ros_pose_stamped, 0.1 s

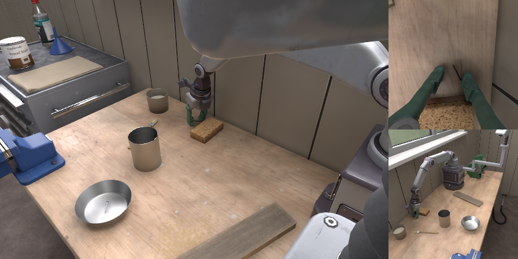R 588 -73 17, 24 -6 -97, -26 -97 -1, 32. Camera 16 519 558, 57 -58 -58, -73 -68 -3
pose: {position: {x: 0.5877, y: -0.0733, z: 0.0174}, orientation: {x: 0.984, y: -0.130, z: 0.124, w: 0.014}}
gripper: {position: 0.0320}

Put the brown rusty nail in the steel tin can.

pose: {position: {x: 0.5883, y: -0.0714, z: 0.0148}, orientation: {x: 0.984, y: -0.130, z: 0.124, w: 0.009}}
gripper: {position: 0.0175}
